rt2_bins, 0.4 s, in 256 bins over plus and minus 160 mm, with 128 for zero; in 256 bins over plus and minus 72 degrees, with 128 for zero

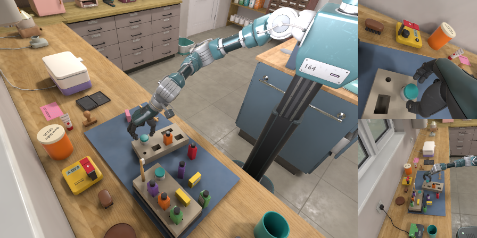R 538 -431 90, 4 4 -100, 79 -61 1, 45, tips 15 17 125, 23 77 125, 6 77 125, -10 40 65, -22 39 59. Camera 880 -25 696, -59 -41 -70, -61 79 6

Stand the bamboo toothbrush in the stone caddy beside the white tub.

0 90 98 138 131 116 141 181 129 136 127 128 122 128 128 122 128 128 128 128 128 128 128
